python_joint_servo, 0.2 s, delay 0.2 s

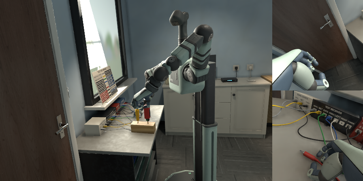R joints 55 67 22 71 -57 0 -38, 306 -463 0, 14 48 -87, 96 -29 -1, 9, tips 14 24 91, 15 55 92, 5 36 62, -8 33 56. L joints 169 34 -23 107 -7 -26 -39, 478 381 406, -3 -17 -99, -99 16 0, 13, tips 14 -21 91, 14 -58 92, 6 -37 62, -8 -34 56. Torso joints 832. Base. Camera 700 1270 739, -22 -94 -25, -97 25 -8
right.servo_j([0.953, 1.175, 0.377, 1.240, -0.997, 0.005, -0.657])
right.gripper.move(0.009)
right.move_thumb(0.014, 0.024, 0.091)
right.move_index(0.015, 0.055, 0.092)
right.move_middle(0.005, 0.036, 0.062)
right.move_ring(-0.008, 0.033, 0.056)
left.servo_j([2.951, 0.592, -0.393, 1.870, -0.120, -0.451, -0.675])
left.gripper.move(0.013)
left.move_thumb(0.014, -0.021, 0.091)
left.move_index(0.014, -0.058, 0.092)
left.move_middle(0.006, -0.037, 0.062)
left.move_ring(-0.008, -0.034, 0.056)
torso.move(0.832)
base.move(0.000, 0.000, 0.000)

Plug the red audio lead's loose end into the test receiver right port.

right.servo_j([0.934, 1.165, 0.385, 1.222, -1.002, 0.009, -0.647])
right.gripper.move(0.003)
right.move_thumb(0.014, 0.029, 0.091)
right.move_index(0.015, 0.050, 0.092)
right.move_middle(0.006, 0.036, 0.062)
left.servo_j([2.949, 0.591, -0.391, 1.870, -0.120, -0.451, -0.673])
left.gripper.move(0.014)
left.move_middle(0.006, -0.036, 0.062)
left.move_ring(-0.009, -0.034, 0.056)
